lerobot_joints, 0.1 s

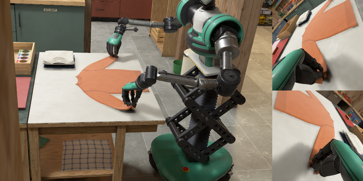R joints 10 56 0 101 84 -69 -46, 468 -337 16, 2 3 -100, 62 79 4, 0, tips 15 38 124, 22 50 126, 4 49 125, -12 47 122, -28 49 110. L joints 32 63 -23 95 95 -68 -51, 497 312 45, 2 -4 -100, -48 88 -4, 0, tips 15 -40 125, 22 -51 126, 3 -50 125, -12 -47 122, -28 -49 110. Torso joints 226. Base. Camera 867 1721 855, -23 -86 -46, -97 22 9
{"right_j1.pos": 9.7, "right_j2.pos": 56.3, "right_j3.pos": -0.3, "right_j4.pos": 101.0, "right_j5.pos": 84.5, "right_j6.pos": -68.9, "right_j7.pos": -46.0, "right_grip.pos": 0, "right_thumb_x.pos": 15.4, "right_thumb_y.pos": 37.8, "right_thumb_z.pos": 124.2, "right_index_x.pos": 22.4, "right_index_y.pos": 49.9, "right_index_z.pos": 125.5, "right_middle_x.pos": 4.0, "right_middle_y.pos": 48.9, "right_middle_z.pos": 124.9, "right_ring_x.pos": -12.4, "right_ring_y.pos": 47.1, "right_ring_z.pos": 122.0, "right_little_x.pos": -27.9, "right_little_y.pos": 48.9, "right_little_z.pos": 109.6, "left_j1.pos": 31.5, "left_j2.pos": 62.9, "left_j3.pos": -22.9, "left_j4.pos": 95.1, "left_j5.pos": 95.2, "left_j6.pos": -68.2, "left_j7.pos": -51.0, "left_grip.pos": 0, "left_thumb_x.pos": 14.8, "left_thumb_y.pos": -39.9, "left_thumb_z.pos": 124.6, "left_index_x.pos": 22.5, "left_index_y.pos": -51.3, "left_index_z.pos": 126.0, "left_middle_x.pos": 3.2, "left_middle_y.pos": -49.6, "left_middle_z.pos": 125.1, "left_ring_x.pos": -12.5, "left_ring_y.pos": -47.2, "left_ring_z.pos": 121.9, "left_little_x.pos": -27.6, "left_little_y.pos": -48.9, "left_little_z.pos": 109.7, "t1.pos": 226.1, "forward.pos": 0.0, "left.pos": 0.0, "turn_left.pos": 0.0}

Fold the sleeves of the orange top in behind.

{"right_j1.pos": 9.7, "right_j2.pos": 56.2, "right_j3.pos": -0.4, "right_j4.pos": 100.8, "right_j5.pos": 84.4, "right_j6.pos": -68.9, "right_j7.pos": -46.2, "right_grip.pos": 0, "right_thumb_x.pos": 19.6, "right_thumb_y.pos": 69.9, "right_thumb_z.pos": 107.8, "right_index_x.pos": 18.2, "right_index_y.pos": 30.0, "right_index_z.pos": 115.5, "right_middle_x.pos": 4.9, "right_middle_y.pos": 41.0, "right_middle_z.pos": 120.9, "right_ring_x.pos": -12.4, "right_ring_y.pos": 47.5, "right_ring_z.pos": 122.0, "right_little_x.pos": -27.8, "right_little_y.pos": 49.3, "right_little_z.pos": 109.6, "left_j1.pos": 34.7, "left_j2.pos": 62.4, "left_j3.pos": -22.8, "left_j4.pos": 95.6, "left_j5.pos": 96.5, "left_j6.pos": -72.3, "left_j7.pos": -51.3, "left_grip.pos": 0, "left_thumb_x.pos": 19.5, "left_thumb_y.pos": -73.7, "left_thumb_z.pos": 107.2, "left_index_x.pos": 18.6, "left_index_y.pos": -31.2, "left_index_z.pos": 116.5, "left_middle_x.pos": 4.9, "left_middle_y.pos": -41.0, "left_middle_z.pos": 119.8, "left_ring_x.pos": -12.5, "left_ring_y.pos": -48.0, "left_ring_z.pos": 121.9, "left_little_x.pos": -27.7, "left_little_y.pos": -49.3, "left_little_z.pos": 109.6, "t1.pos": 226.1, "forward.pos": 0.0, "left.pos": 0.0, "turn_left.pos": 0.0}
